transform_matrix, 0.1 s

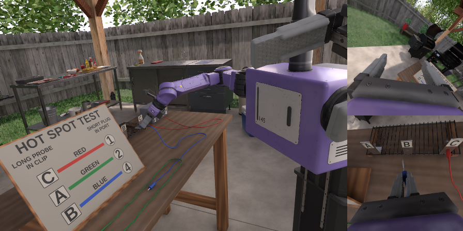R 463 -515 114, 56 -33 -76, -51 -86 0, 13. L 448 428 472, 97 -12 -21, -3 -93 37, 94. Base. Camera 596 587 515, -24 -92 -32, -96 28 -9
right matrix: 0.649 -0.514 0.561 0.463 -0.391 -0.858 -0.335 -0.515 0.653 -0.002 -0.757 0.114; gripper: 0.013
left matrix: 0.241 -0.034 0.970 0.448 0.352 -0.928 -0.120 0.428 0.904 0.370 -0.212 0.472; gripper: 0.094
base: 0.000 0.000 0.000

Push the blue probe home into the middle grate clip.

right matrix: 0.566 -0.662 0.491 0.493 -0.497 -0.749 -0.438 -0.535 0.658 0.004 -0.753 0.066; gripper: 0.000
left matrix: 0.242 -0.034 0.970 0.449 0.352 -0.928 -0.120 0.428 0.904 0.370 -0.213 0.472
